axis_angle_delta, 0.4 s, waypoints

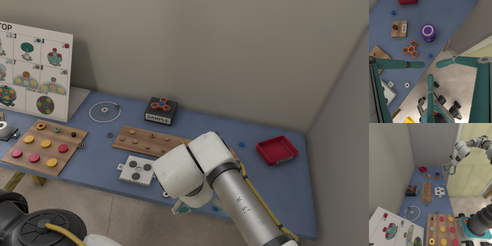R 379 -411 884, 40 -26 -88, -91 -22 -35, 31, tips 0 -22 168, 19 11 168, -18 11 167. Base. Camera -39 -403 1573, 70 15 -70, 28 -96 8

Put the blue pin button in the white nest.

position: 2.7 -1.6 -7.4; rotation: 0.58 0.81 -0.01 7.0; gripper: 3.0; thumb: 0.0 0.0 0.0; index: -0.1 0.0 0.0; middle: 0.0 0.0 0.0
base: 0.0 0.0 0.0
